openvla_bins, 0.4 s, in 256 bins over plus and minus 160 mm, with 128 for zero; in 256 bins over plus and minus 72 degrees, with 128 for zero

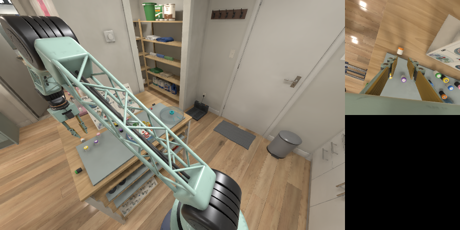R -681 132 858, 2 78 63, 50 -55 67, 39. Base. Camera 746, 0 -77 -63

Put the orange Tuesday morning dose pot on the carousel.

111 137 133 129 127 127 57 128 128 128
